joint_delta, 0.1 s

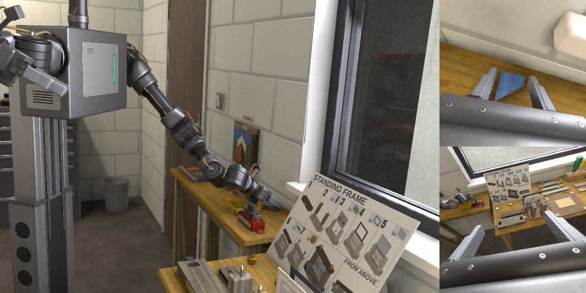R joints 80 123 -67 127 -35 29 -96, 349 -510 481, 75 44 -50, 54 -84 7, 110. L joints 41 9 -72 48 37 -68 -111, 694 272 32, 61 58 -55, 69 -73 0, 57. Torso joints 911. Base. Camera 871 -1220 558, -25 94 -21, 96 27 5

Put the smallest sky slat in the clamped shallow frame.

L500500499500500500500480 B500500500
